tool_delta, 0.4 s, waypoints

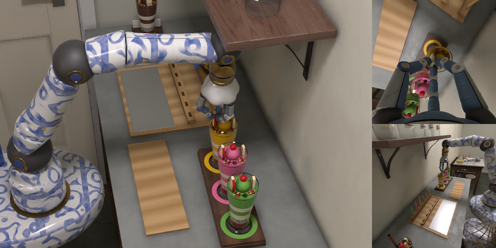R 83 1008 1163, -2 97 24, 99 -2 16, 6, tips 0 -15 147, 8 4 147, -9 4 147. Base. Camera 2053, 0 67 74, 100 0 0

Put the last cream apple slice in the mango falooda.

R501500502500497500496t500504499i499498499m500499500 B500500500
